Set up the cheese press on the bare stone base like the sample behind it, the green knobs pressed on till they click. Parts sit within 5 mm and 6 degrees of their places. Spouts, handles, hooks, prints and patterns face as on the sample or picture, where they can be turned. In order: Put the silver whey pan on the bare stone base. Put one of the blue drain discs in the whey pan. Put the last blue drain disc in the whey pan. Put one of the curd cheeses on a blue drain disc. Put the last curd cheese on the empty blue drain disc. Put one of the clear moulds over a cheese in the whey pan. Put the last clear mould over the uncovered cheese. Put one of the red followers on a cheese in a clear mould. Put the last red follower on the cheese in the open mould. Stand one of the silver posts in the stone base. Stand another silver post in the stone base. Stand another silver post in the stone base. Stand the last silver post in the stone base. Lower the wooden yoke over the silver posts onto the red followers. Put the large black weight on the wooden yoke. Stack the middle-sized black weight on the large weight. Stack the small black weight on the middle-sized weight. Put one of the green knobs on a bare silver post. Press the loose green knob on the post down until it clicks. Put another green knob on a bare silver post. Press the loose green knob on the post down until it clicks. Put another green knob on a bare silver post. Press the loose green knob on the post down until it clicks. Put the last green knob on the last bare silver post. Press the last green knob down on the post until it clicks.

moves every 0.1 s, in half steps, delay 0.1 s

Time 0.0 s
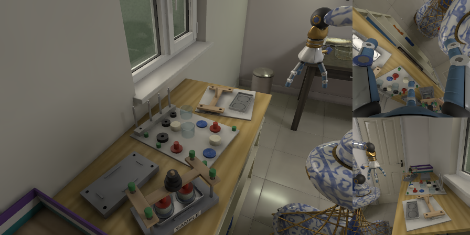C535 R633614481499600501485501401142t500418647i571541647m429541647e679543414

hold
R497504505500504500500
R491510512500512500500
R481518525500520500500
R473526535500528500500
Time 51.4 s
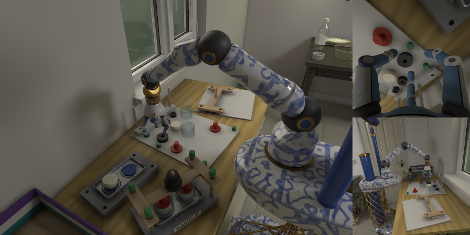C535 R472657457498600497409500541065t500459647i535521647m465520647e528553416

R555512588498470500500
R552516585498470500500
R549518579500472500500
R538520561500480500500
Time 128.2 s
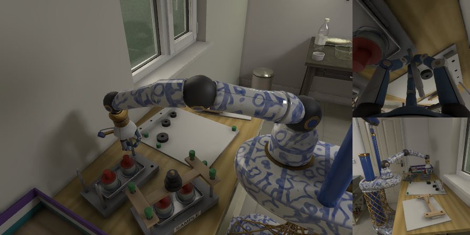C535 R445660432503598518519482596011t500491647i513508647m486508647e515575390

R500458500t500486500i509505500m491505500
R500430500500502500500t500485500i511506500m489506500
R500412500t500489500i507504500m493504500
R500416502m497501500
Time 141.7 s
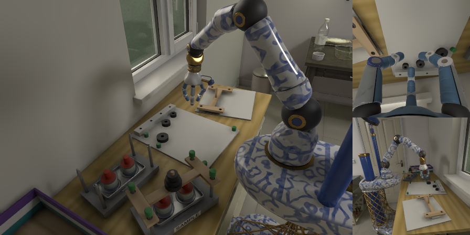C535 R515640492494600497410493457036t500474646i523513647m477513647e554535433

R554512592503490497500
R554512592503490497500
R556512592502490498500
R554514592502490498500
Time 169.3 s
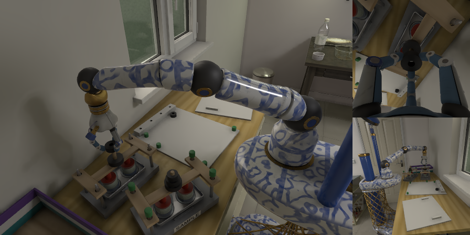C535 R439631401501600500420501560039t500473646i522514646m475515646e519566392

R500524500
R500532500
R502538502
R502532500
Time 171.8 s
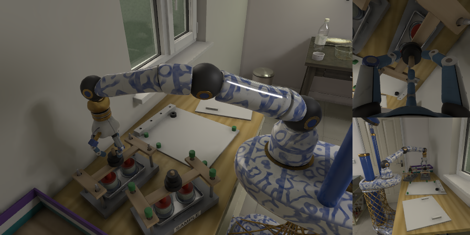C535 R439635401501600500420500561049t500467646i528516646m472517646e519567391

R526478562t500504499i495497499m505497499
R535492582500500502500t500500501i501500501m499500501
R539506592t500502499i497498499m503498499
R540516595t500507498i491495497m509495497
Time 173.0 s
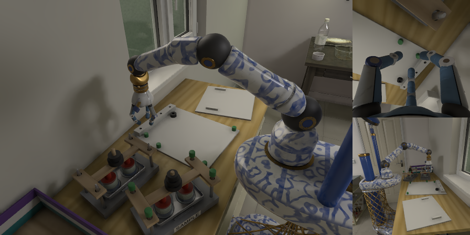C535 R462642456498600502420498559042t500471647i525515647m475515647e526554411

R538530594500500502500
R537530592
R539530592
R539534592502498502500
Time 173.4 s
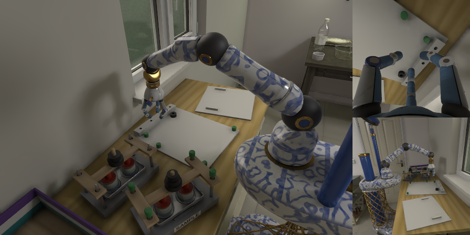C535 R471649477497600502419497559043t500470647i525515647m474515647e527557423

R537534590
R537536590e503538557
R536540588500500502500e505544556
R536544584
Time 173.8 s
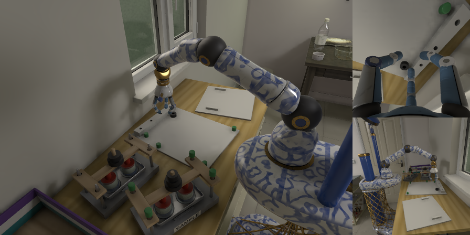C535 R479656497497600502419496558043t500470647i525515647m474515647e528564436

R531546575502498502500
R522544552
R513536530
R505520513
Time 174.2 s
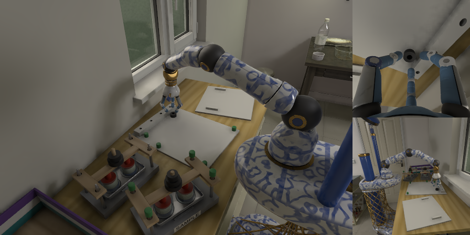C535 R486666513496600503418495558043t500470647i525515647m474515647e530574448

hold
hold
hold
hold
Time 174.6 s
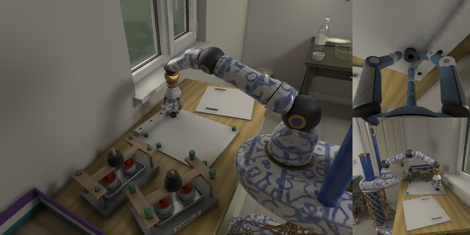C535 R487669515496600503418495558043t500470647i525515647m474515647e530576449

R502512500
R502522500
R500526500
R500522500
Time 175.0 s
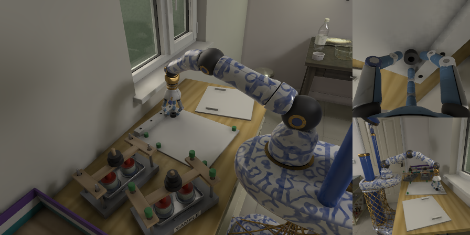C535 R487672515496600503418495558043t500470647i525515647m474515647e530577450

R500514500
hold
hold
Rt500503500i498499500m503499500
Rt500506500i496497500m505498500
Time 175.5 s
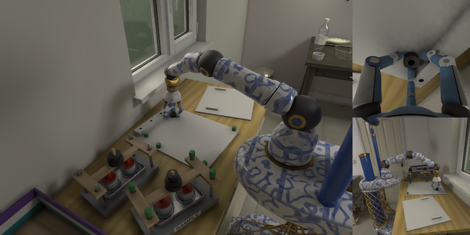C535 R487675515496600503418495558043t500470647i525515647m474514647e530579450

hold
Rt500506500i496497500m505497500
Rt500505500i495498500m505497500
Rt500501500i495498500m500499500
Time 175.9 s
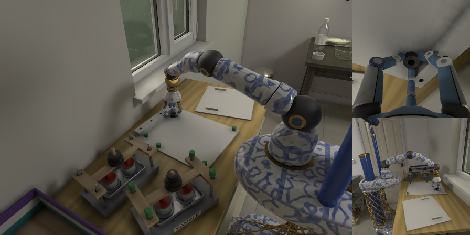C535 R487675515496600503418495558032t500477647i521512647m478513647e530579450

Rt500503498i496498498m504497498
Rt500509496i490494495m511494495
Rt500511495i489493494m514492493
Rm513493494
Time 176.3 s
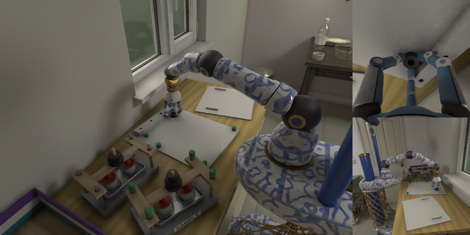C535 R487675515496600503418495558030t500477647i519511646m479512647e530579450

Rt500510496
hold
hold
R499482494
R495464485
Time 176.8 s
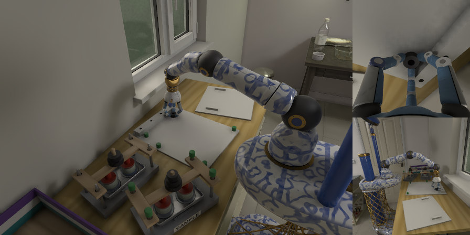C535 R487675515496600503418495558029t500478646i519511646m480512646e530579450

R485452460
R474446438i489493494m512492494
R468448423t500512495i487492493m514491493
R466452415500502500500t500513495i486491493m515490493
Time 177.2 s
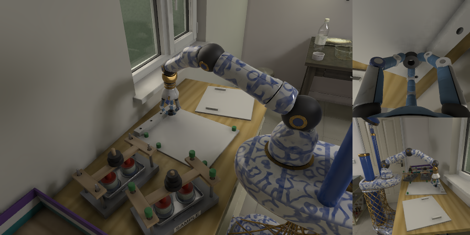C535 R483665506495600504418494558029t500478646i519511646m480512646e529570443

R464456414t500514494i485490492m516490492
R464458412e491466434
R464460412
R463462410
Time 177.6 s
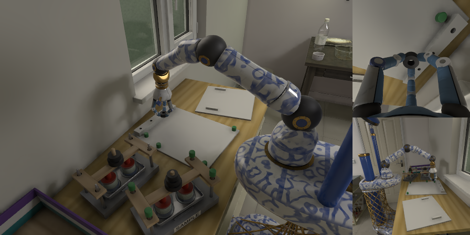C535 R475656487495600504419494558029t500478646i519511646m480512646e527560429

R463462410500502498500
R461462410
R461466410
R463466410
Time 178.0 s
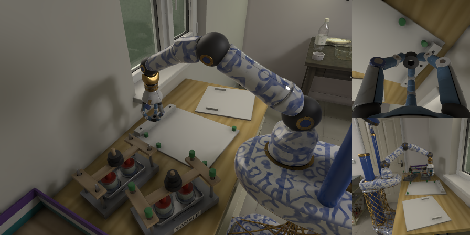C535 R467647467496600504419494559029t500478646i519511646m480512646e527555416

R463466410
R461466410
R461466408498502500500
R463468408e496504454
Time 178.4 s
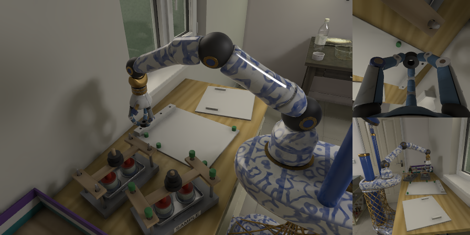C535 R458640447496600504419494559029t500478646i519511646m480512646e527552406

R463468410
R461468410500500500500
R461470410
R461472408
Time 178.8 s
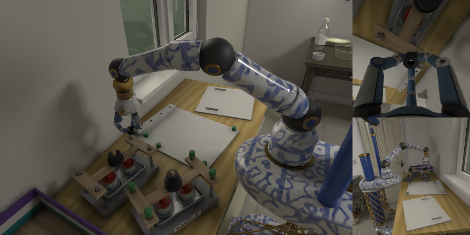C535 R449633427496600503420495560029t500478646i519511646m480512646e526553396

R461476410500502500500i486490492m516489492
R464480416
R473490434
R482500457
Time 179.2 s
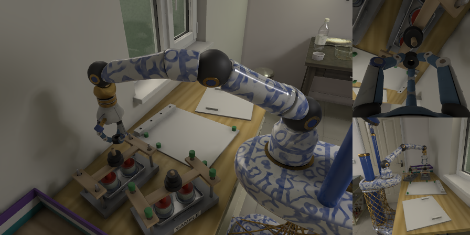C535 R441627407496600504421495561029t500478646i519511646m480512646e523559390

R491502479
hold
hold
hold
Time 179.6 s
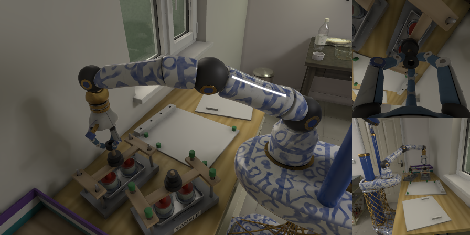C535 R438627401496600504421495561029t500478646i519511646m480511646e521562389

R501506504
R503512505
R503514503
R502516502
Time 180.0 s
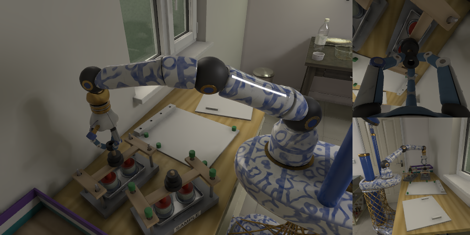C535 R439629401496600503421495561029t500478646i519511646m480511646e521562389

R500522500i487489493m515489492
R500526500
R500526500
R502522500
